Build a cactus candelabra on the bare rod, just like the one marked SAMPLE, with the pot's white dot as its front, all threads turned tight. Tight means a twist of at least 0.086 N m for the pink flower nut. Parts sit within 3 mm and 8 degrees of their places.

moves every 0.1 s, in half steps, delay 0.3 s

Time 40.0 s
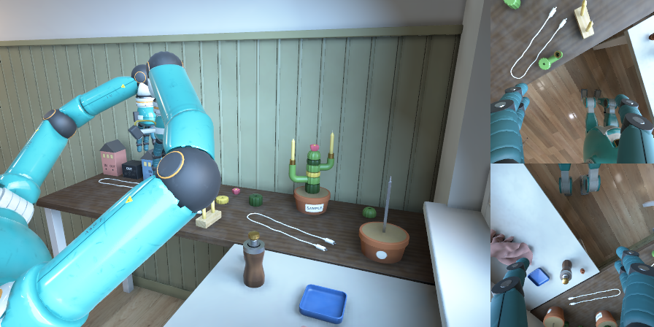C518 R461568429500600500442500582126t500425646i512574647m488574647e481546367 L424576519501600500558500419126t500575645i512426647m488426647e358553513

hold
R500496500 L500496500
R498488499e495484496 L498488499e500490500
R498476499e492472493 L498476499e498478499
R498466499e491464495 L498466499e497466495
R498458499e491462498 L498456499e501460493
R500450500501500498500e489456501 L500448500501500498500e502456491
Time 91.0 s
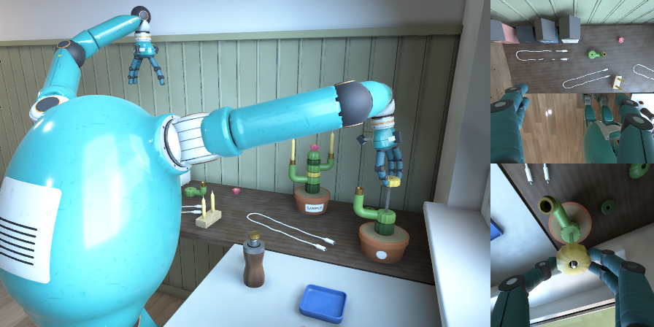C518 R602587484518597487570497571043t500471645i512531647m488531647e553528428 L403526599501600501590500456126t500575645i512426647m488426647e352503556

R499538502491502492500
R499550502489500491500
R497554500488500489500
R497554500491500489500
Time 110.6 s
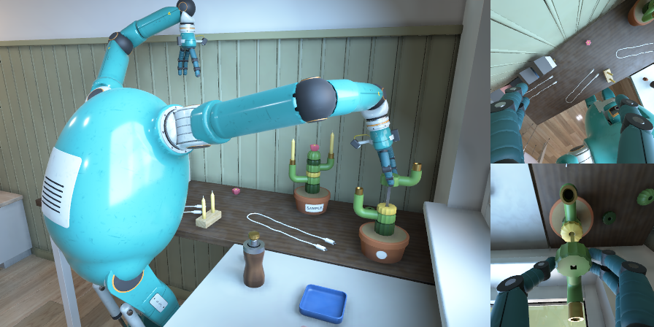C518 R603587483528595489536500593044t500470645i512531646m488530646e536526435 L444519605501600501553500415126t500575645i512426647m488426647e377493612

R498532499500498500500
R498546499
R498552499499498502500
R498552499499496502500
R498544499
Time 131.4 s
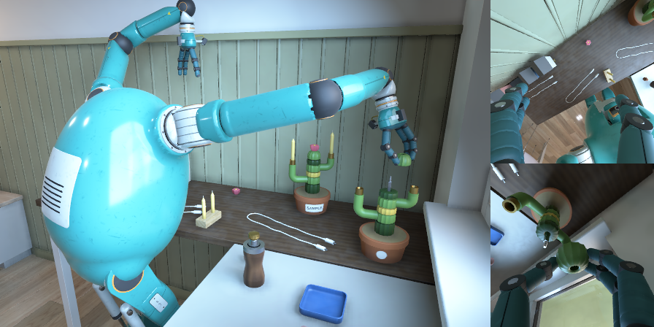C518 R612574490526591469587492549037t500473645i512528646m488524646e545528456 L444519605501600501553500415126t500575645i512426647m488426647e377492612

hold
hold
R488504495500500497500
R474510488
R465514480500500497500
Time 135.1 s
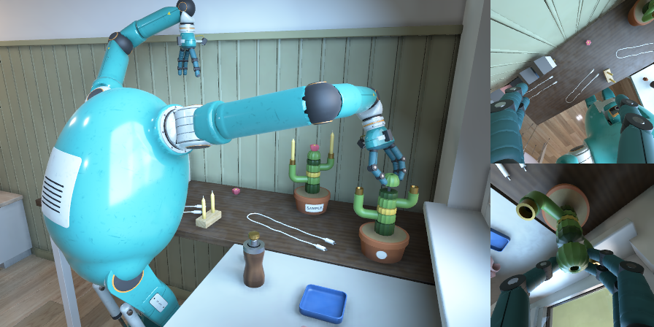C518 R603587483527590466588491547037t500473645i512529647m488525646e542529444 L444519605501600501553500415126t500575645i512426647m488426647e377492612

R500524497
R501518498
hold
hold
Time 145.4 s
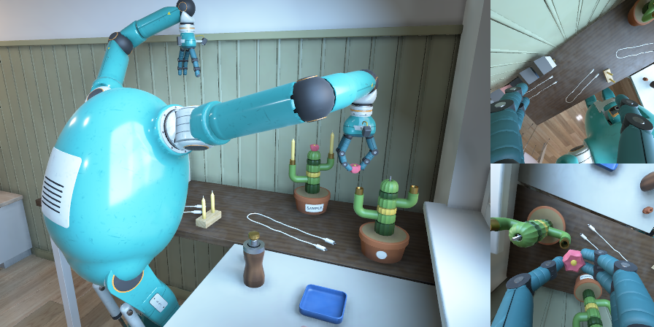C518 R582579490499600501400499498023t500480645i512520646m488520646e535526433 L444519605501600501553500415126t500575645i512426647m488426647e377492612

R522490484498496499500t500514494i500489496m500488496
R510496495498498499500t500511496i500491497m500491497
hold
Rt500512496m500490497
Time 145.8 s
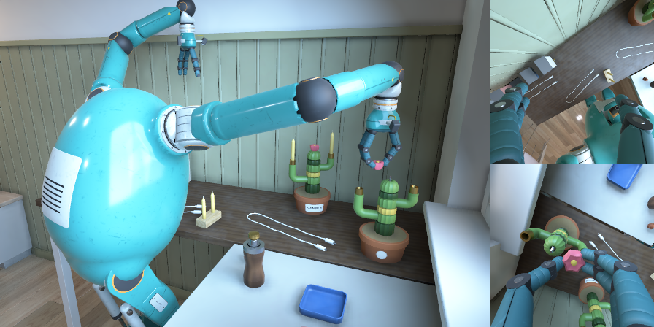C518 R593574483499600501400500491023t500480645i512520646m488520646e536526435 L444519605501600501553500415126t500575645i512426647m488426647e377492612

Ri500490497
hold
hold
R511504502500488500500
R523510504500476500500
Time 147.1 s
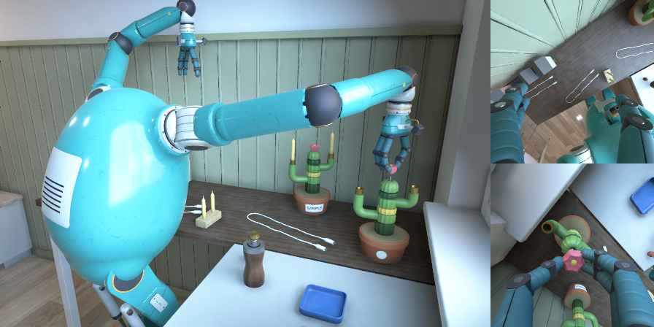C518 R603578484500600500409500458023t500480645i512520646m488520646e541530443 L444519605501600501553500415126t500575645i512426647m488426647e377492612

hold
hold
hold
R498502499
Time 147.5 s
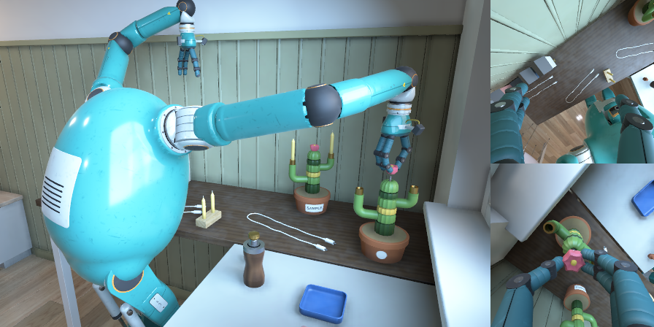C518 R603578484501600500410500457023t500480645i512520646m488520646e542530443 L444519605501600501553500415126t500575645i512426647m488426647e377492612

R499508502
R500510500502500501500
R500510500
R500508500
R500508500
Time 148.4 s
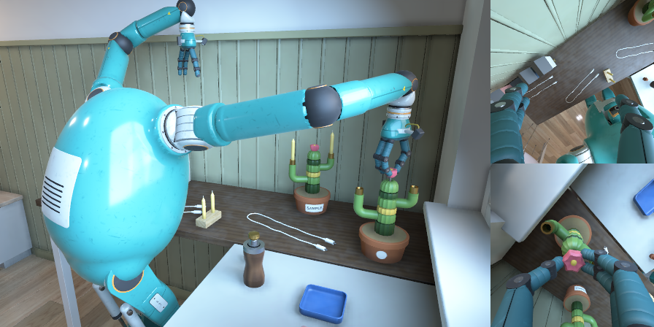C518 R603581484500600501410500457023t500480645i512520646m488520646e541531443 L444519605501600501553500415126t500575645i512426647m488426647e377492612

R500508500
R499508502
Rt500514495
R500500500t500516494i500489497m500489497
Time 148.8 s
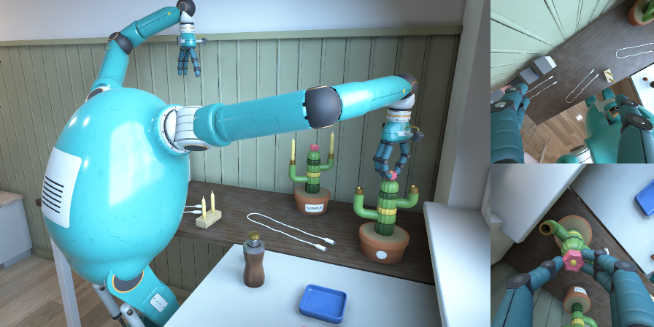C518 R603582484500600500410500457023t500479645i512520646m488520646e541531443 L444519605501600501553500415126t500575645i512426647m488426647e377492612

hold
hold
Rm500489496
hold
R500502500500502500500t500517493i500488496m500487496
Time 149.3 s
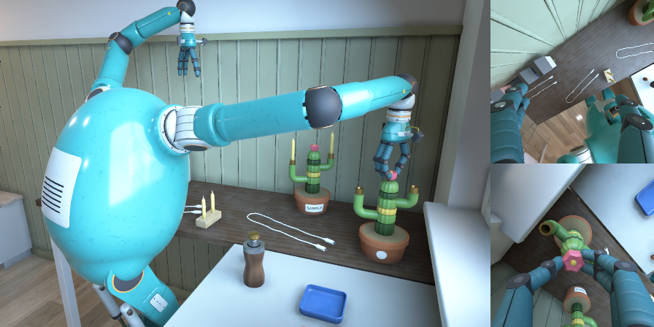C518 R603582484500600500410500457023t500479645i512520646m488520646e542531443 L444519605501600501553500415126t500575645i512426647m488426647e377493612

R500502500500528500500t500513495i500491497m500491497
R500500500500560500500t500514494i500490497m500490497
R501500498500584500500t500516493i500489496m500488496
R501502498500600500500
R501500498500606500500t500518493i500488496
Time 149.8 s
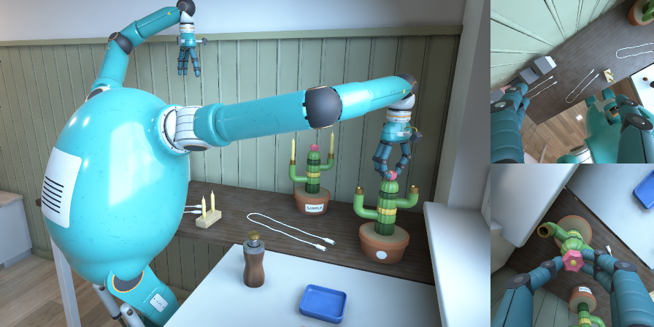C518 R603582484500600500404500471023t500479645i512520646m488520646e542531443 L444519605501600501553500415126t500575645i512426647m488426647e377492612

R501500498500608500500t500520492i500485496m500485495
R500500497503608500500t500521491i500485495
R498500499501608498500
R498500499500608500500t500520492e498494499
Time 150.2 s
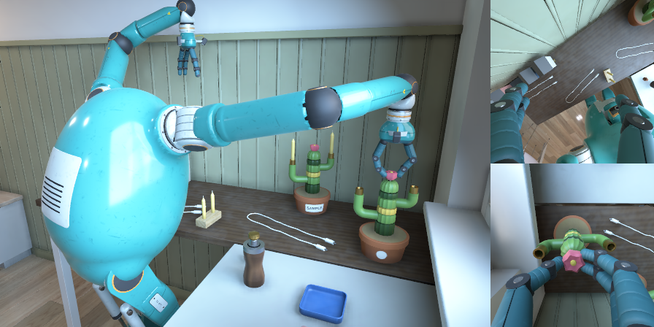C518 R603583484500600500409500542023t500480645i512520646m488520646e542532443 L444519605501600501553500415126t500575645i512426647m488426647e377492612

R500500500500608503500
R500500500502608501500
R498500499500606500500t500518492i500486495m500486495
R500500500500606500500
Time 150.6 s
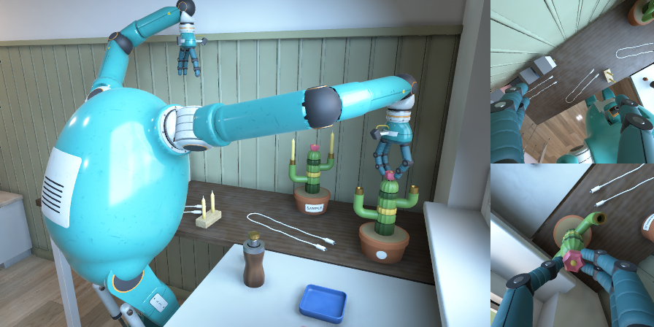C518 R603582483500600500468500595023t500480645i512520646m488520646e541531442 L444519605501600501553500415126t500575645i512426647m488426647e377492612

R500500500502608501500
R500500500502608501500
R500500500500608500500e499492502
R500500500500608500500
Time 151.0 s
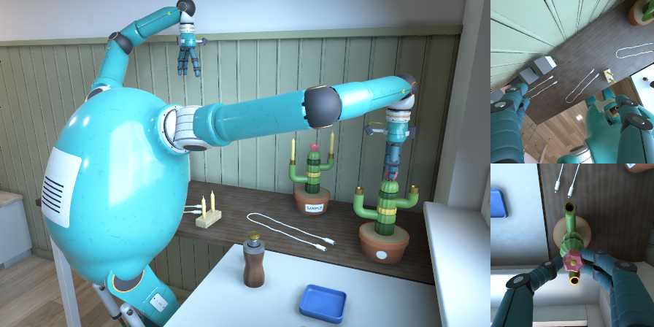C518 R603583483500600500545499589023t500480645i512520646m488520646e541531442 L444519605501600501553500415126t500575645i512426647m488426647e377492612

R500500500502608501500
R500500500502610501500
R500500500500608500500
R500500500500608500500
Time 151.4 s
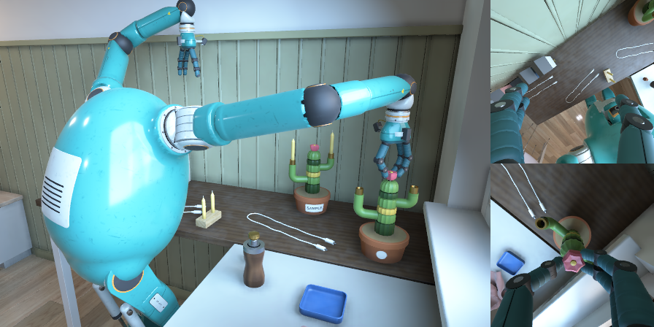C518 R602583484501600501596499530023t500480645i512520646m488520646e541530442 L444519605501600501553500415126t500575645i512426647m488426647e377492612

R502500501502608501500
R502500501502608501500
R502500501502608501500
R502500501502608501500
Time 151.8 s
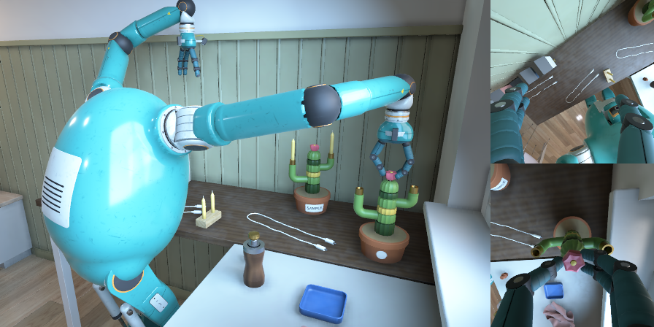C518 R602583484501600501587500452023t500480645i512520646m488520646e541530442 L444519605501600501553500415126t500575645i512426647m488426647e377492612

R500500500502608501500t500520492i500486495m500485495e500492503
R500500500499608502500
R502500501500606500500
R503500500502598501500
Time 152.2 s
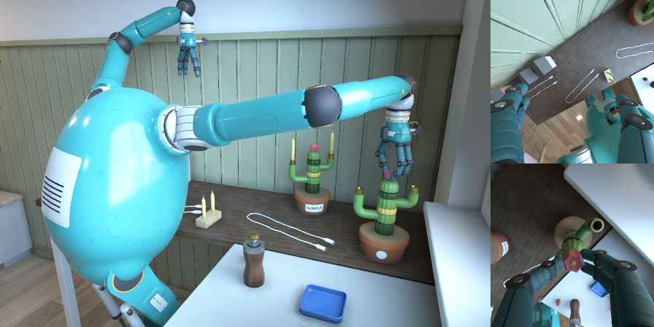C518 R603583484501600501526501403023t500480645i512520646m488520646e541531442 L444519605501600501553500415126t500575645i512426647m488426647e377492612

R501498498502586501500
R500500500500556500500
hold
Rt500515495i500490497m500489497
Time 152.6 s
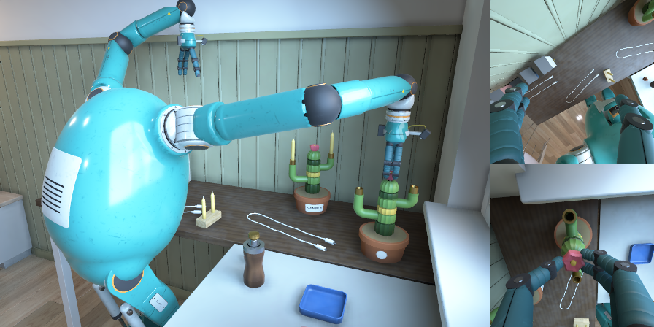C518 R603583484500600501453500412023t500480645i512520646m488520646e541530443 L444519605501600501553500415126t500575645i512426647m488426647e377492612

Rt500513495i500491497m500491497
R500500500500500500500t500511496i500492498m500492498
R500500500500502500500t500505498i500497499m500497499
Rt500499500i500501500m500501500
Rt500498500i500502500m500502500
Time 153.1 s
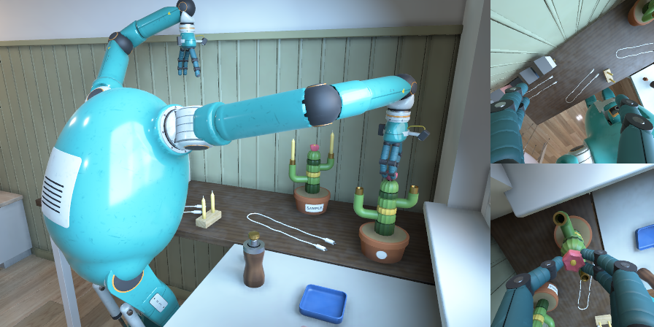C518 R603583484500600500439500421023t500479645i512520646m488520646e541530443 L444519605501600501553500415126t500575645i512426647m488426647e377492612

Rt500497500i500503500m500503500
R500500500500496500500t500497500i500504500m500504500
R500500500500490500500t500495500i500506500m500505500
R500500500500468500500i500504500
R500500500500438500500t500497500m500503500
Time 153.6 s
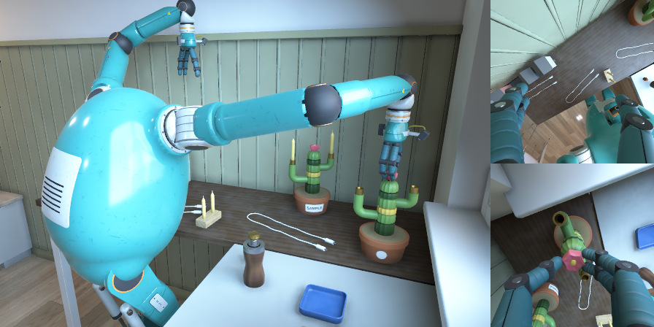C518 R603583484500600500438500422028t500477645i512522646m488522646e541530443 L444519605501600501553500415126t500575645i512426647m488426647e377492612

R497500500500414500500t500498500
R497500500500400500500
R498500499500394500500i500501500
R498500499500392500500
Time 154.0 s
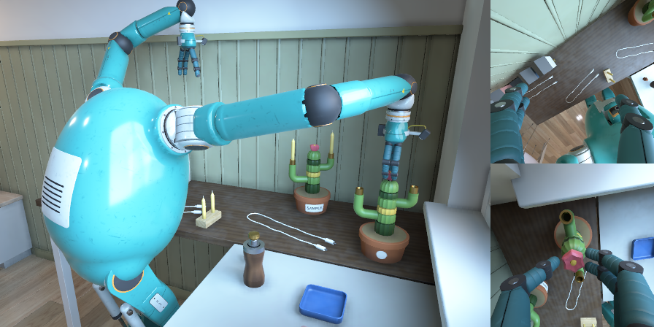C518 R603583484500600500459500409038t500472645i512527646m488527646e541530443 L444519605501600501553500415126t500575645i512426647m488426647e377492612

R500500500501392498500e498496499
R500500500500392497500
R498498499498392499500
R500500497498392499500
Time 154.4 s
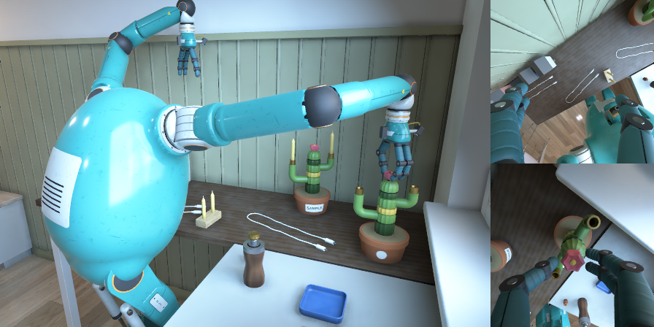C518 R603583484500600500535500406039t500471645i512528646m488527646e541531442 L444519605501600501553500415126t500575645i512426647m488426647e377492612

R500500497500392500500
R500500497500392500500
R501500498500392500500
R501500498498392499500e499494502
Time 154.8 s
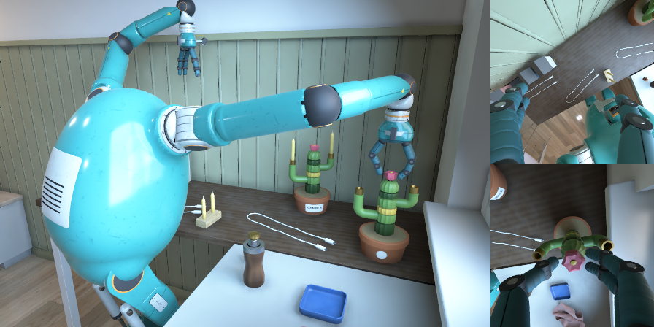C518 R602583484501600500592500460040t500471645i512528646m488527646e541531442 L444519605501600501553500415126t500575645i512426647m488426647e377493612

R500500500498392499500
R500500500500392500500
R501502498500392500500
R503500500500392500500
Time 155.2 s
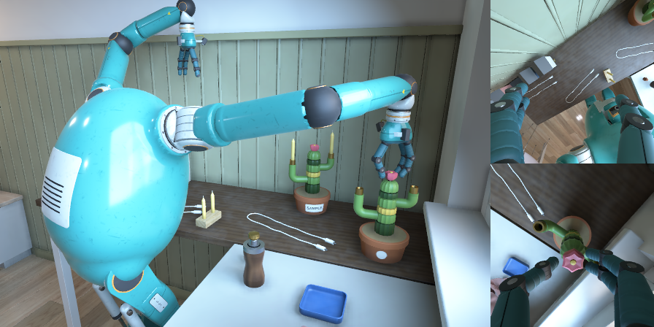C518 R603583483500600500592500538040t500471645i512528646m488527646e541531442 L444519605501600501553500415126t500575645i512426647m488426647e377493612

R503500500498392499500
R502500501498392499500
R500500500500392500500
R502500501500392500500
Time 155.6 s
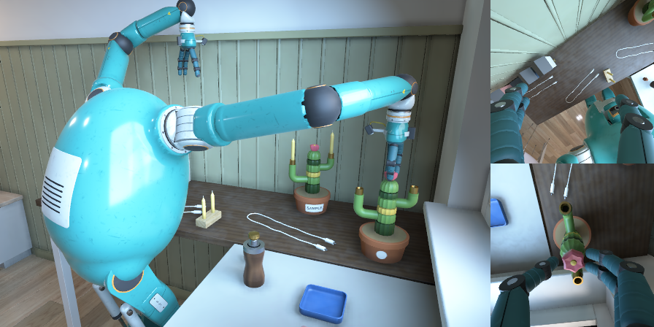C518 R603583483500600501536499593040t500471645i512528646m488527646e541531442 L444519605501600501553500415126t500575645i512426647m488426647e377493612

R502500501501390498500e500498500
R502500501500390497500
R502500501498392499500
R500502503498392499500
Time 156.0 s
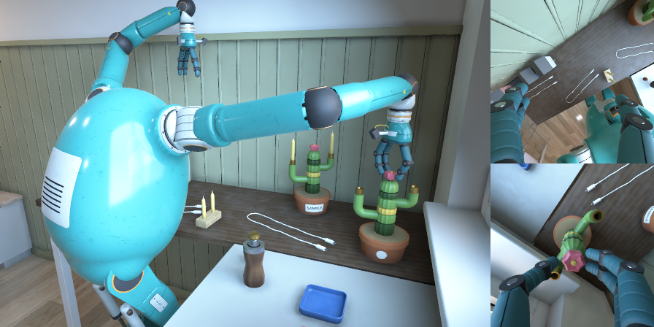C518 R603583483500600501458499591040t500471645i512528646m488527646e541532442 L444519605501600501553500415126t500575645i512426647m488426647e377493612

R500500503500392500500
R500498500500394500500t500502500i500499500m500498500e499496502
R500500500498404499500t500505500i500491500m500496500
R500498500500420497500
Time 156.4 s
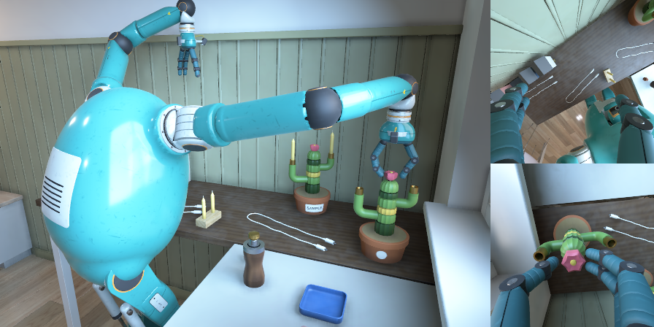C518 R603583484500600501405500532040t500471645i512528646m488527646e542532443 L444519605501600501553500415126t500575645i512426647m488426647e377492612

R499502502500450500500t500505500i500496500m500496500
R500502500500480500500t500504500m500496500
Rt500504500i500501500m500496500
R500500500500502500500t500503500m500496500
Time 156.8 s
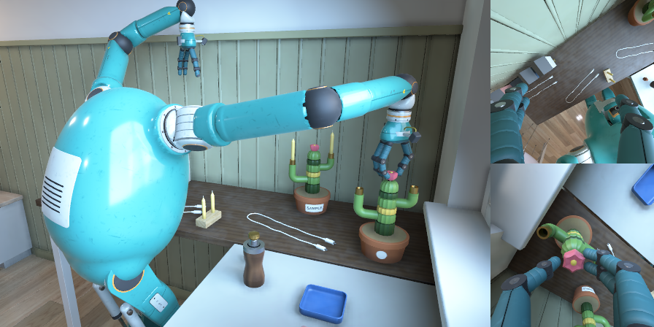C518 R603583484500600500407501463032t500475645i512522646m488525646e542532443 L444519605501600501553500415126t500575645i512426647m488426647e377492612

R500500500500528500500t500507498i500494499m500495499
R500500500500560500500t500517493i500486496m500487496
R501500498500586500500t500524489i500480493m500482493
R500500497502600501500t500521490i500483494m500484494
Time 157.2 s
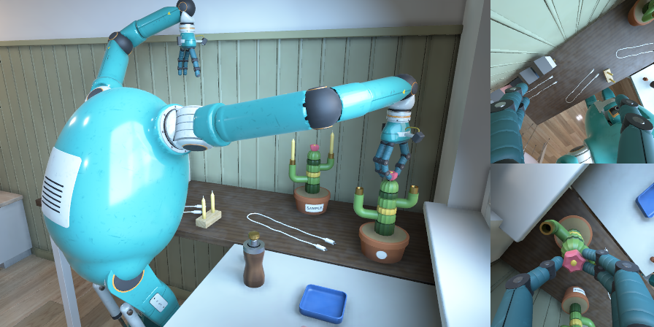C518 R603583484500600501411500455027t500478646i512523646m488522647e542532443 L444519605501600501553500415126t500575645i512426647m488426647e377492612

R500500497502606501500t500520491
R498498499500608500500
R498498499500608500500t500520492i500484495e497490500
R498500499502608501500
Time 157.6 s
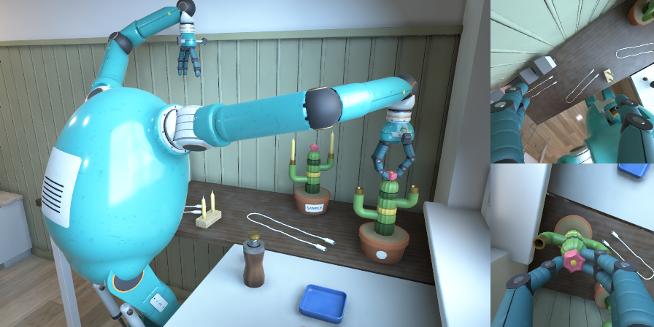C518 R603583484500600501401500511023t500480645i512520646m488520646e542532442 L444519605501600501553500415126t500575645i512426647m488426647e377492612

R498498499502608501500
R498498499502608501500
R498500499500608500500t500519492i500485495m500485495
R497498500500608500500
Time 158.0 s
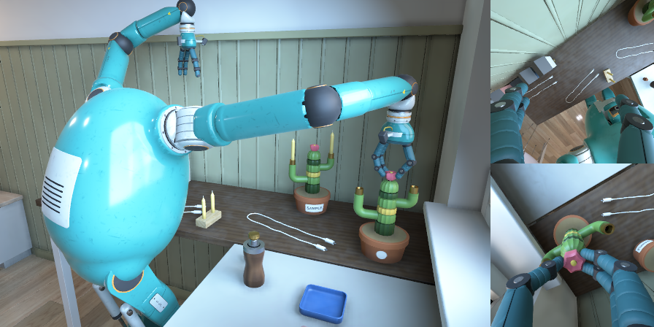C518 R603583483500600501439500580023t500480645i512520646m488520646e541531442 L444519605501600501553500415126t500575645i512426647m488426647e377493612

R499498502502608501500t500518493m500486495
R499500502502608501500
R499498502502610501500
R499498502500610500500
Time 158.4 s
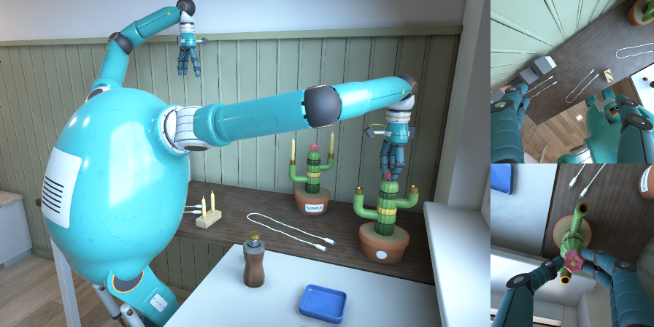C518 R603583483501600500515500599023t500480645i512520646m488520646e541531442 L444519605501600501553500415126t500575645i512426647m488426647e377493612

R500498500500608500500t500517493i500486495m500487495
R500498500502608501500e499492502
R499498502502608501500m500487496
R500498503500608500500
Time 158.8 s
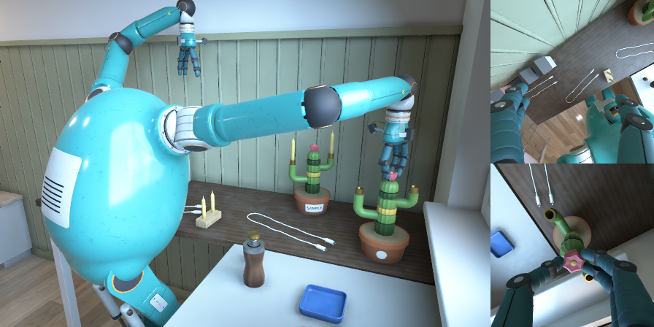C518 R602583483500600501582499557023t500480645i512520646m488520646e541531442 L444519605501600501553500415126t500575645i512426647m488426647e377493612

R502498501500608500500
R502498501502608501500
R502498501502608501500
R502498501500608500500
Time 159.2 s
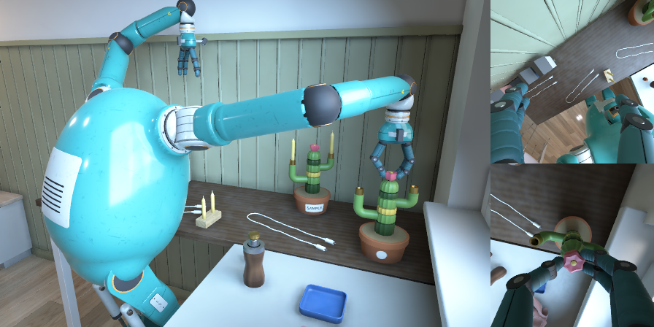C518 R602583484500600500598500481023t500480645i512520646m488520646e541530442 L444519605501600501553500415126t500575645i512426647m488426647e377493612

R502498501500608500500
R502498501500608500500
R503498500502608501500
R501498498502608501500e500494503
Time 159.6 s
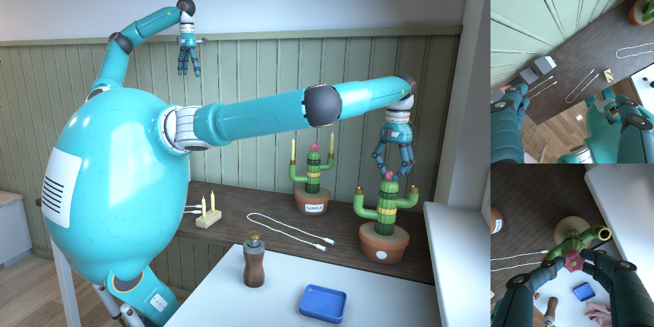C518 R603583484500600501554500416023t500480645i512520646m488520646e541531442 L444519605501600501553500415126t500575645i512426647m488426647e377493612

R501498498500600500500t500516494i500487496
R501498498500586500500
R500498500500556500500
R500498500t500515494i500488496m500489496
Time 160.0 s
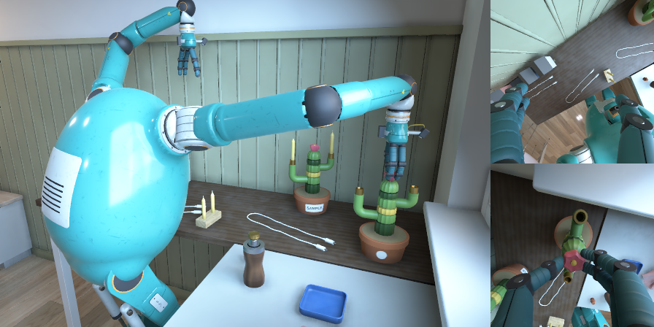C518 R603583484500600501477501403023t500480645i512520646m488520646e541530443 L444519605501600501553500415126t500575645i512426647m488426647e377493612

R500498500500504500500t500511496i500492497m500492497
hold
Rt500509497i500493498m500493498
Rt500504499i500497499m500497499
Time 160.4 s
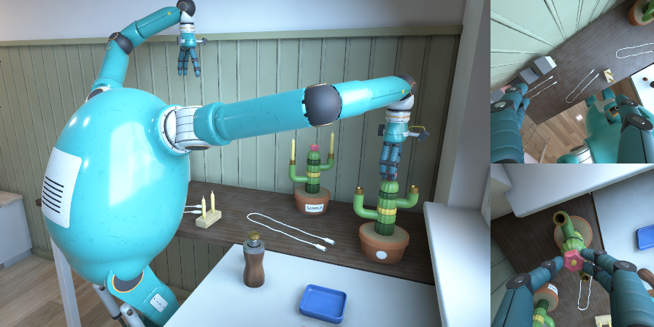C518 R603583484500600500439500421023t500480645i512520646m488520646e541530443 L444519605501600501553500415126t500575645i512426647m488426647e377493612

R500498500500502500500t500499500i500500501m500501500
Rt500498500i500502500m500502500
R500500500500498500500t500497500i500503500m500503500
R500500500500494500500t500496500i500504500m500504500
R500500500500492500500t500495500i500505500m500505500
R500500500500468500500t500495500
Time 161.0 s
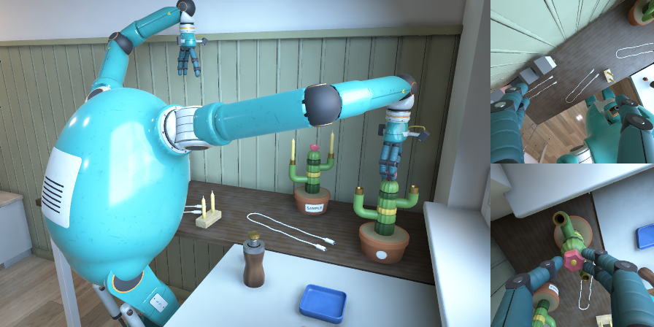C518 R603583484500600500438500422027t500478645i512522647m488522646e541530443 L444519605501600501553500415126t500575645i512426647m488426647e377493612

R497500500500438500500m500503500
R497500500500414500500
R498500499500400500500i500501500
R498500499500394500500
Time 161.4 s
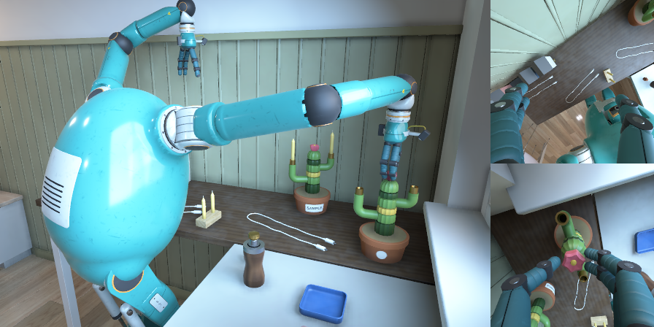C518 R603583484500600500447501415037t500473645i512526647m488526647e541530443 L444519605501600501553500415126t500575645i512426647m488426647e377493612

R498500499498392499500
R498500499498392499500e498496499
R498500499500392500500
R500500500500392500500
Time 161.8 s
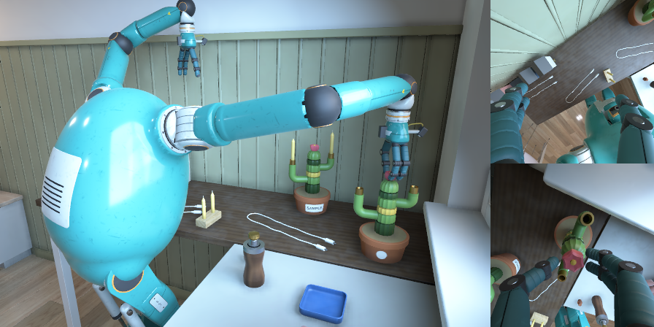C518 R603583484500600501515501401040t500471645i512528647m488528647e541531442 L444519605501600501553500415126t500575645i512426647m488426647e377493612

R498502499500392500500
R500500500500392500500
R500500497498392499500
R500500497500392497500
